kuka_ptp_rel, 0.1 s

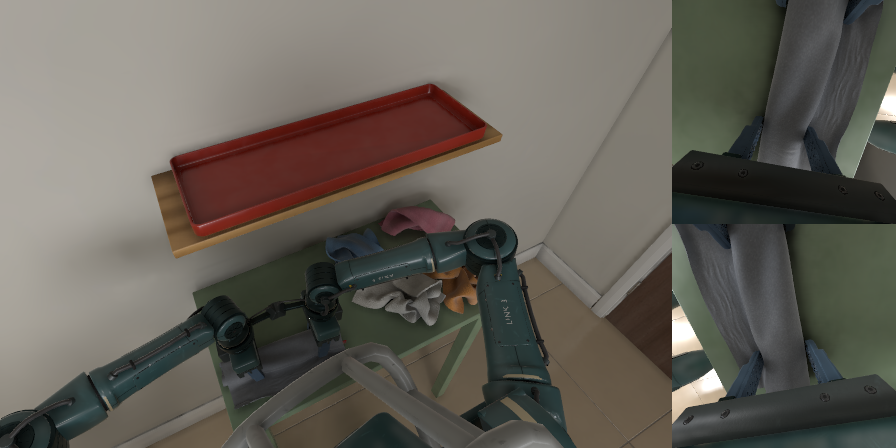R joints 101 32 -107 106 -82 71 -14, 426 -82 16, 0 11 -99, 100 -7 -1, 59. L joints 97 28 -103 102 96 -74 -22, 439 59 15, 0 -10 -99, -100 8 -1, 57. Torso joints 250. Base. Camera 53 44 836, 60 -29 -75, -44 -90 -1

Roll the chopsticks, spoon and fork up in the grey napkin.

R: GRIP(55.7)
L: PTP_REL {A1 0.00, A2 0.06, A3 0.00, A4 0.05, A5 -0.01, A6 0.00, A7 -0.02}
L: GRIP(53.6)
